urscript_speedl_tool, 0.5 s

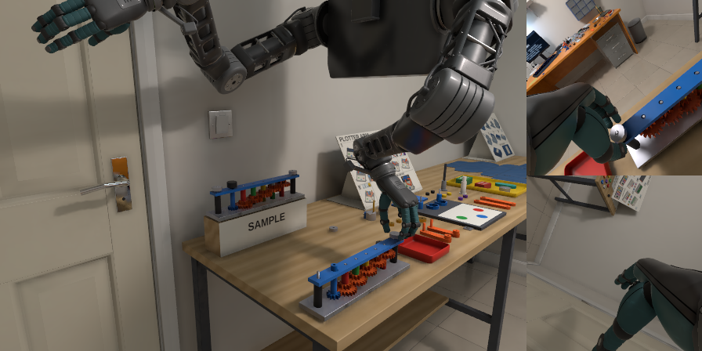R -322 -84 663, -87 44 21, -16 15 -97, 96, tips 15 -12 123, 21 106 124, 4 106 125, -13 107 122. L 324 355 862, 0 100 1, -55 -1 84, 33, tips 16 -23 124, 24 -71 126, 6 -71 125, -10 -40 64. Base. Camera 451, 0 23 97, 100 2 0

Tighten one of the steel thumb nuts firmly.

speedl(in_tool([0.000, 0.000, 0.000, 0.00, 0.00, 0.00]), a=5) # right
rq_move(0) # right
set_thumb([0.000, 0.000, 0.000]) # right
set_index([0.000, 0.000, 0.000]) # right
set_middle([0.000, 0.000, 0.000]) # right
set_ring([0.000, 0.000, 0.000]) # right
speedl(in_tool([0.001, 0.000, -0.001, -0.01, 0.01, -2.00]), a=5) # left
rq_move(168) # left
set_thumb([0.000, 0.000, 0.000]) # left
set_index([0.000, 0.000, 0.000]) # left
set_middle([0.000, 0.000, 0.000]) # left
set_ring([0.000, 0.000, 0.003]) # left
set_base([0.000, 0.000, 0.000])
